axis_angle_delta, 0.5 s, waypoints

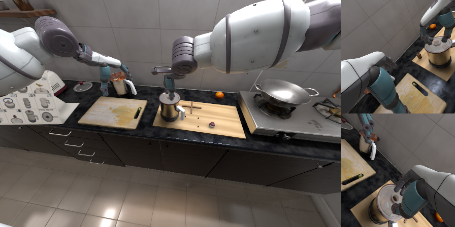R 684 97 187, -1 1 -100, 94 35 -1, 34, tips 21 30 153, 34 84 154, 9 84 154. L 647 351 233, 0 0 -100, -94 34 0, 119, tips 22 19 149, 30 -134 151, 6 -136 152. Base. Head 10 47. Camera 213 14 547, 67 12 -73, 17 -99 0

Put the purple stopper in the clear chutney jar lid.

right position: 0.0 0.0 1.1; gripper: 4.0; thumb: 0.0 -0.2 0.0; index: 0.0 0.5 0.0; middle: 0.0 0.3 0.0
left position: 0.0 0.0 0.0; thumb: 0.0 -0.1 0.0; middle: 0.0 0.0 0.0
base: 0.0 0.0 0.0
